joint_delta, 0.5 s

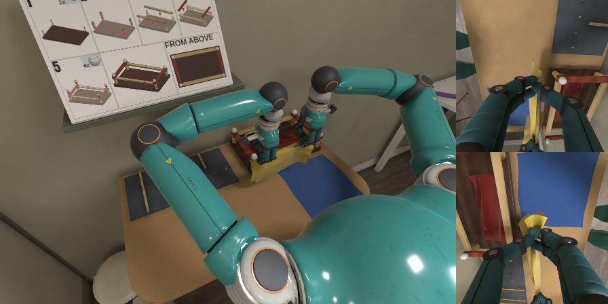R joints 120 64 -62 117 -75 100 79, 436 -120 194, 9 0 -100, -99 -6 -9, 0, tips 0 -4 142, 12 2 144, -12 4 145. L joints 131 55 -73 115 -72 93 93, 416 49 193, 9 0 -100, 99 5 9, 0, tips 0 9 144, 12 0 145, -12 -1 145. Torso joints 379. Base. Camera -29 322 719, 68 -24 -69, -36 -93 -3

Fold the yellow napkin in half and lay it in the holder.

R464609525482465496365500t500505497i500497498m500494498 L539373477359448501488500t500491496i500506497m500507496 B500500500
